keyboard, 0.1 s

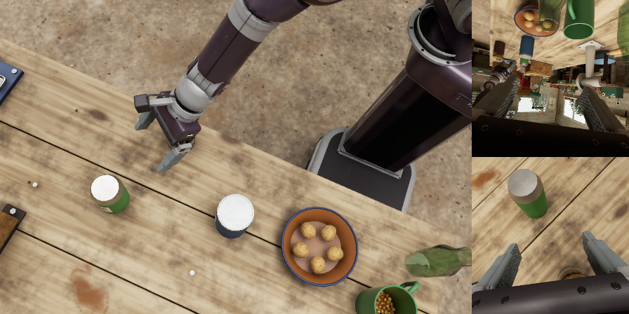R -104 778 301, -49 82 -28, -50 0 87, 94. L 506 616 62, -86 51 -5, 3 -5 -100, 94. Camera 901, 8 94 34, 100 -8 0

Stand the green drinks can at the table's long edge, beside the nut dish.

R> a12 r3 s16 k1 j1
